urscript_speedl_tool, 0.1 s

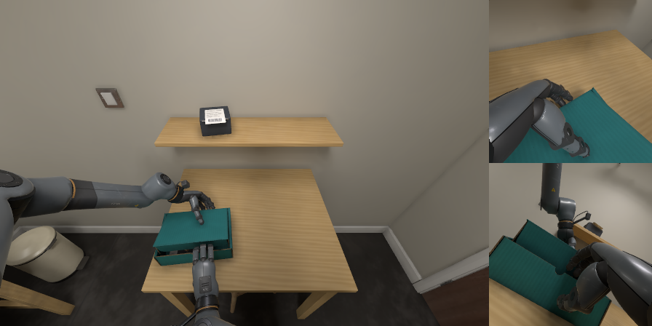R -149 666 246, -20 67 71, -6 -74 67, 48, tips 17 14 123, 27 80 124, 6 77 124, -16 80 121. L -154 640 409, 51 73 -45, -18 -43 -89, 83, tips 18 3 124, 28 -97 125, 6 -96 125, -17 -95 122. Base. Head 0 42. Camera 1521, 0 67 74, 100 0 0

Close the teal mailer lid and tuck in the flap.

speedl(in_tool([-0.002, -0.005, 0.004, 0.00, 0.00, 0.00]), a=5) # right
rq_move(120) # right
set_thumb([0.000, 0.000, 0.000]) # right
set_index([0.000, 0.000, 0.000]) # right
set_middle([0.000, 0.015, -0.001]) # right
set_ring([0.000, 0.000, 0.000]) # right
speedl(in_tool([0.001, 0.004, 0.003, 0.10, -0.01, 0.01]), a=5) # left
rq_move(39) # left
set_thumb([0.000, 0.000, 0.000]) # left
set_index([0.000, 0.000, 0.000]) # left
set_middle([0.000, 0.000, 0.000]) # left
set_ring([0.000, 0.000, 0.000]) # left
set_base([0.000, 0.000, 0.00])
set_head([0.00, 0.00])
